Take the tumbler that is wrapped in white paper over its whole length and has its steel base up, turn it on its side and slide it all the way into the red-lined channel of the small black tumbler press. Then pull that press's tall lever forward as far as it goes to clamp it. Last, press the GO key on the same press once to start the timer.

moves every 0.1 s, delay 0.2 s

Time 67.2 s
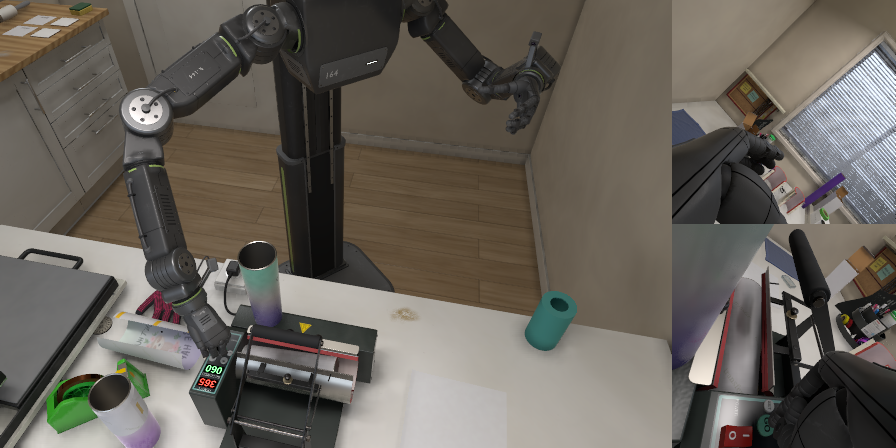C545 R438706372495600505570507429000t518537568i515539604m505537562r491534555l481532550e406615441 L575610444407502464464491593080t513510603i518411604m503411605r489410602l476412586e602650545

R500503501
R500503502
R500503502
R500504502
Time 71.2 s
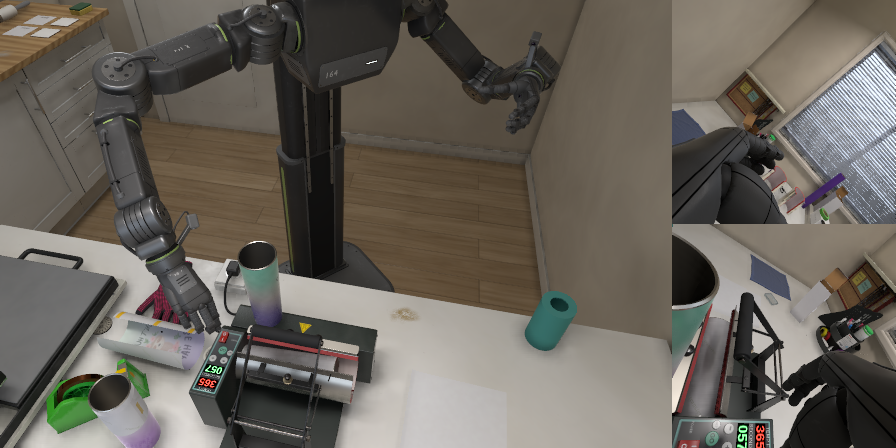C545 R436673369495600505570507429070t513498605i515584606m503577605r489570604l477559592e397601448 L575610444407502464464491593080t513510603i518411604m503411605r489410602l476412586e602650545

Rl501507497
Ri500501500r500502500
hold
hold
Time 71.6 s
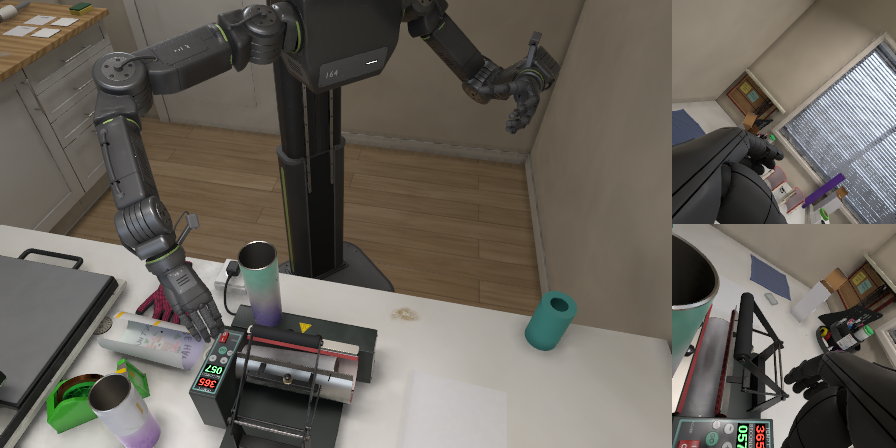C545 R436673369495600505570507429081t513490603i518589604m503589606r489589602l477586587e397601448 L575610444407502464464491593080t513510603i518411604m503411605r489410602l476412586e602650545

hold
hold
hold
hold
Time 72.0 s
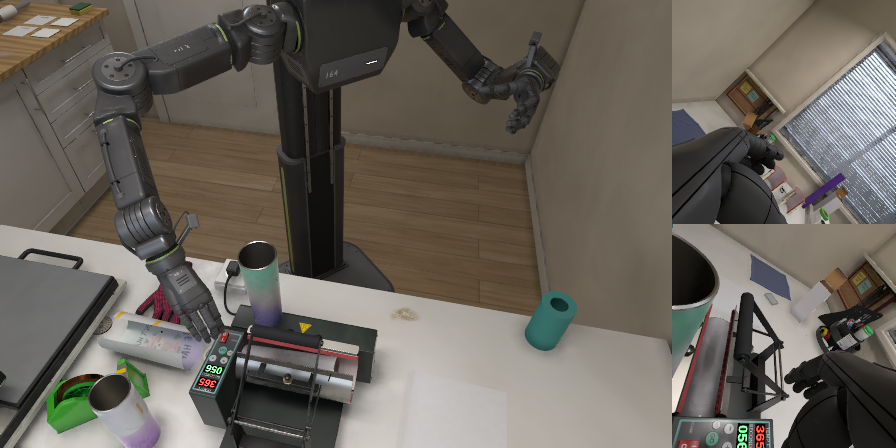C545 R436673369495600505570507429081t513490603i518589604m503590606r489590602l477586587e397601448 L575610444407502464464491593080t513510603i518411604m503411605r489410602l476412586e602650545

hold
hold
hold
hold
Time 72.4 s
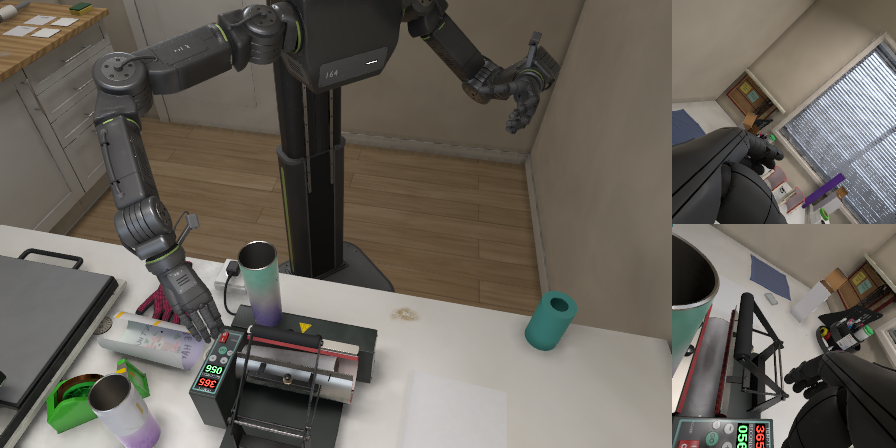C545 R436673369495600505570507429081t513490603i518589604m503590606r489590602l477586587e397601448 L575610444407502464464491593080t513510603i518411604m503411605r489410602l476412586e602650545

hold
hold
hold
hold
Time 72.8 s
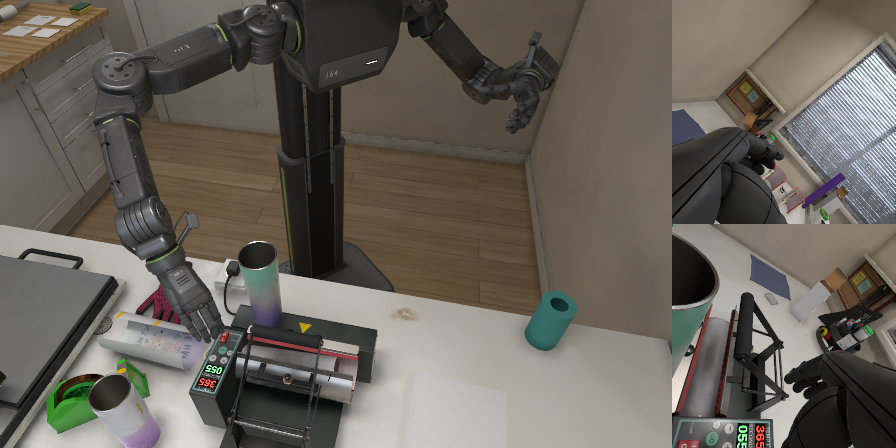C545 R436673369495600505570507429081t513490603i518589604m503590606r489590602l477586587e397601448 L575610444407502464464491593080t513510603i518411604m503411605r489410602l476412586e602650545

hold
hold
hold
hold
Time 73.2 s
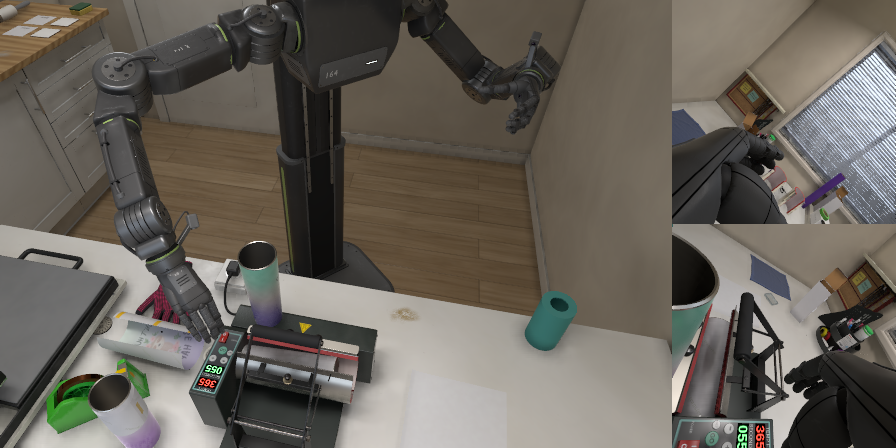C545 R436673369495600505570507429081t513490603i518589604m503590606r489590602l477586587e397601448 L575610444407502464464491593080t513510603i518411604m503411605r489410602l476412586e602650545

done
